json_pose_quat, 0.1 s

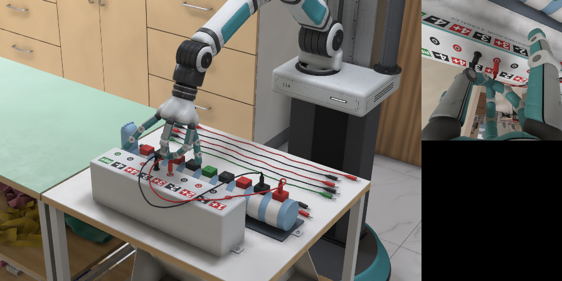R 820 -4 174, 43 0 -90, 53 81 25, 0, tips 0 -6 135, 95 -31 142, 6 4 136, -6 5 137, -94 -30 142. Base. Camera 1972 957 1006, -72 -52 -46, -59 81 1
{"arm": {"position": [0.820, -0.004, 0.174], "rotation": [0.209, 0.301, 0.928, 0.065], "gripper": 0.000, "thumb": [0.000, -0.006, 0.135], "index": [0.095, -0.031, 0.142], "middle": [0.006, 0.004, 0.136], "ring": [-0.006, 0.005, 0.137], "little": [-0.094, -0.030, 0.142]}, "base": [0.000, 0.000, 0.000]}

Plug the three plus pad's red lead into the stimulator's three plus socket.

{"arm": {"position": [0.823, -0.004, 0.161], "thumb": [0.000, 0.002, 0.128], "index": [0.092, -0.030, 0.144], "middle": [-0.001, -0.002, 0.130], "ring": [0.001, -0.001, 0.130], "little": [-0.091, -0.029, 0.144]}}
